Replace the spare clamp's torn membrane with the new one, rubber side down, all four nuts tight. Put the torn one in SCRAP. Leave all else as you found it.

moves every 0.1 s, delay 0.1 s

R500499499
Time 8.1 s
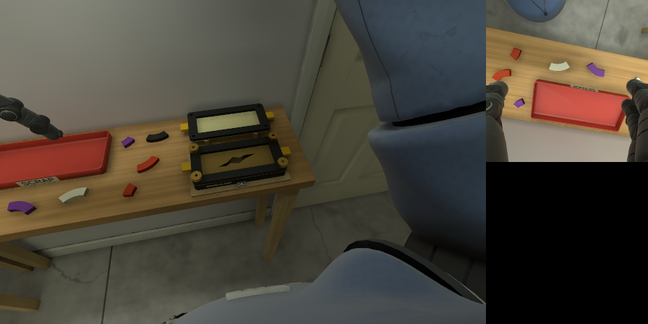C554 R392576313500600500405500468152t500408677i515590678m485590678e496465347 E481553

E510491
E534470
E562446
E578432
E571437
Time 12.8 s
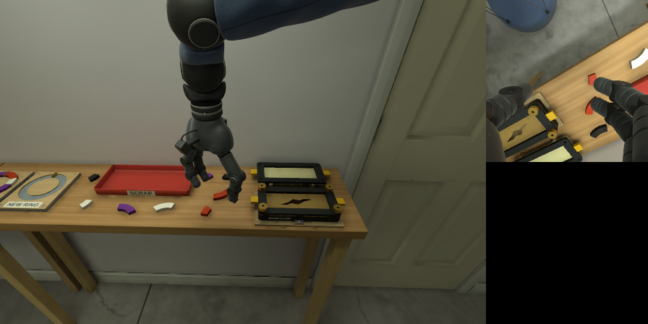C535 R486594357500600500423500564074t500445677i515541678m485541678e593480340 E502535

R538507509500513500500t500512500i500488500m500488500e536511494
R539507509501513499500t500512500i500495500m500495500e535510493
R539507509501512499500t500512500i500495500m500495500e534511493
R537507508500512499500t500512500e533511492
R531506507500512499500t500503499e527509492
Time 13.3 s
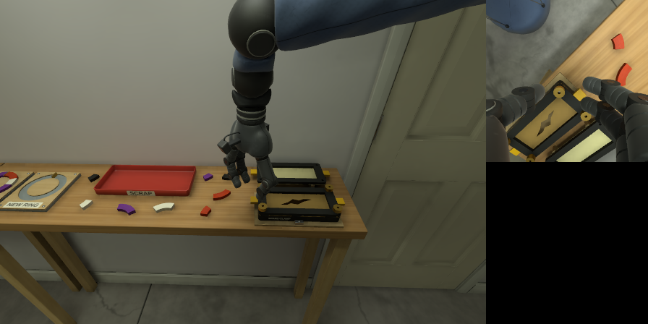C535 R507599363500600500440500580045t500462677i515529678m485529678e612485335 E502535

R522504506500512499500t500511497i500490498m500490498e517500491
R511501503t500502500i500499500m500499500e508495493
Rt500512498i500493498m500493498
Rt500500502i500504501m500504501
R499499499500501500500t500500501
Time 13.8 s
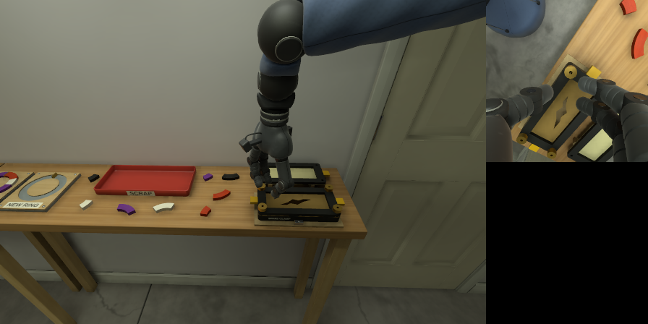C535 R515600365500600500451500587027t500473675i515523677m485523677e616484333 E502535

hold
hold
hold
hold
R498498498
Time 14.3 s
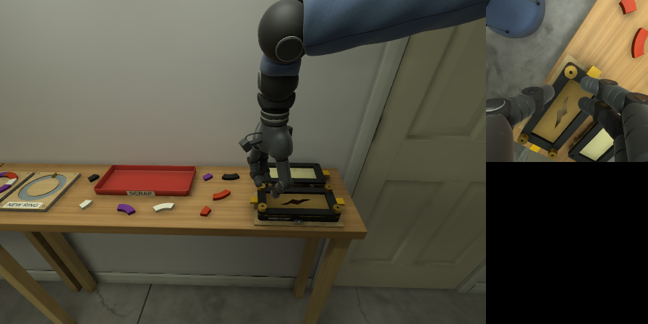C535 R515600365500600500452500588033t500471677i515527678m485527678e616485332 E502535

R497498498
hold
hold
hold
R496511499
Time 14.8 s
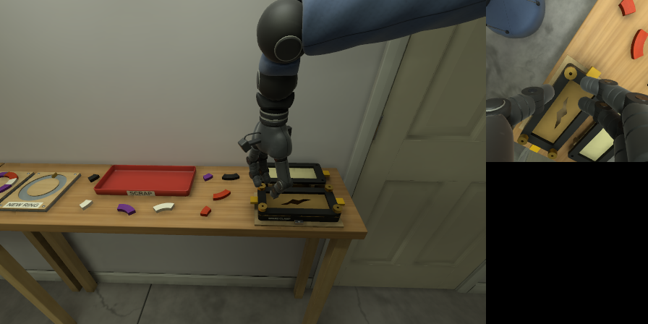C535 R515600365500600500452500588033t500471677i515527678m485527678e616484333 E502535

R492524499501499500500
R491528500e493516514
R494524500e494513511
R497521499
R498518498
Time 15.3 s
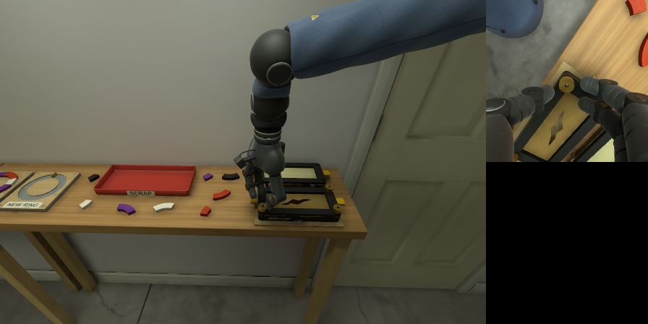C535 R512613365500600500451500587033t500471677i515527678m485527678e612491339 E502535

R499514498
R499508499
R499504499
hold
hold
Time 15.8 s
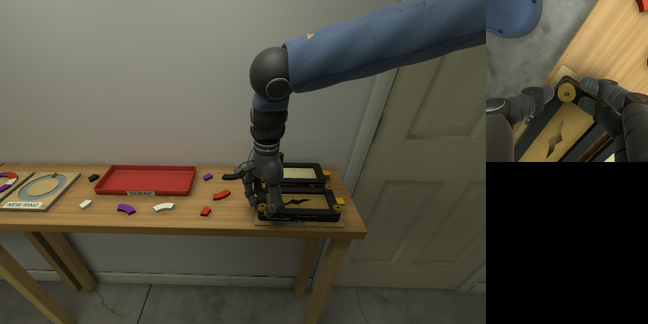C535 R512618365500600501451500587033t500471677i515527678m485527678e612494341 E502535

Rm500501500
hold
hold
R500499500
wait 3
R499497498t500505500i500495500m500495500
R499495498
R499495498t500505500i500495500
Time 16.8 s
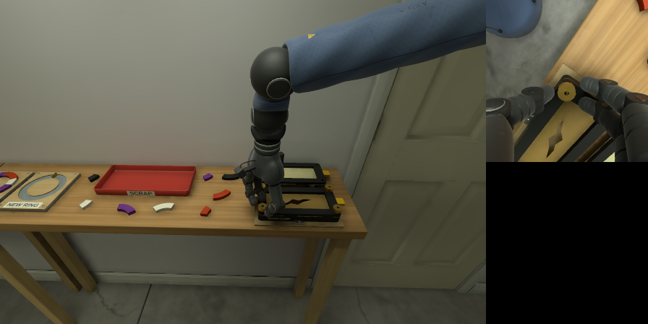C535 R512618365500600501451500587030t500473677i515525678m485526678e613494340 E502535

Rt500505500i500495500m500495500
Rt500505500i500495500m500495500
Rt500505500i500495500m500495500
Rt500501500i500495500m500495500
Rt500499500i500495500m500495500
